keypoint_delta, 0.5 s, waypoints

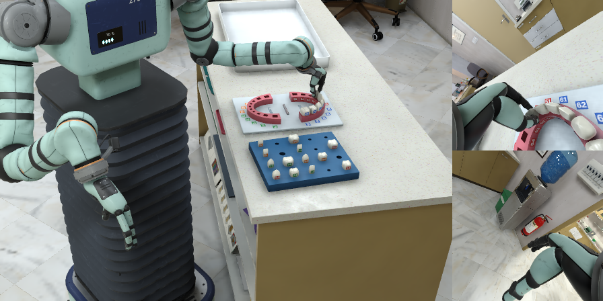R -214 793 880, 0 100 0, 63 1 -77, 81, tips 13 -10 103, 18 89 104, 3 90 105. L 286 948 1703, -1 100 1, -67 0 -74, 3, tips 13 -28 105, 13 -51 106, 5 -37 54. Base. Camera 999, 0 57 82, 100 0 0

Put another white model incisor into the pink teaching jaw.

R500500500500500500500501500 L500494500502500502496500496t500497500i500503500m500500508 B500500500
